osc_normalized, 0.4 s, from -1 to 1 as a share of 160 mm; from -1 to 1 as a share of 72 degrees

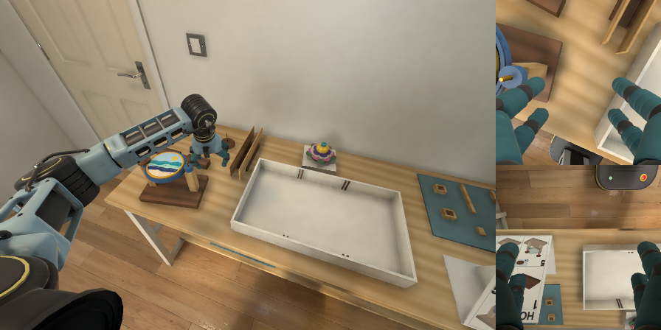R 309 -361 370, 0 0 -100, 0 100 0, 112, tips 19 -66 131, 19 66 131, -19 66 131, -19 -66 131. L 552 311 194, 23 10 -97, 45 -89 1, 65, tips 19 41 131, 19 -40 131, -19 -40 131, -19 40 131. Base. Head 20 46. Camera 130 27 681, 65 24 -72, 34 -94 0

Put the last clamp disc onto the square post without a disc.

[-0.002, -0.001, 0.000, 0.000, 0.000, 0.000, -1.00, 0.000, 0.000, 0.000, 0.000, 0.000, 0.000, 0.000, 0.000, 0.000, 0.000, 0.000, 0.000, 0.006, -0.022, -0.001, 0.003, 0.003, -0.010, -0.16, 0.000, 0.000, 0.000, 0.000, 0.000, 0.000, 0.000, 0.000, 0.000, 0.000, 0.000, 0.000, 0.000, 0.000, 0.000, 0.000, 0.000]
